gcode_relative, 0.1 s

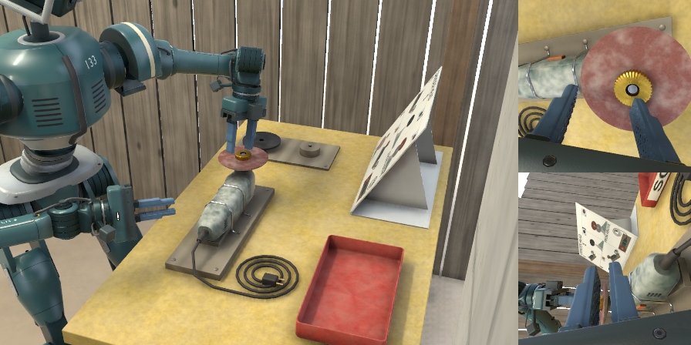R 426 23 152, 48 88 -2, 28 -18 -94, 11. L 357 296 171, 4 -21 -98, -3 98 -22, 54. Base. Camera 1330 -626 858, -61 62 -49, 71 70 0

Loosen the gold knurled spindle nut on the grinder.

T1 G91 G1 X-7.8 Y24.0 Z7.0 A1.8 B2.8 C0.2 S11.2
T2 G91 G1 X-0.4 Y8.1 Z5.2 A2.9 B0.4 C-4.4 S53.8
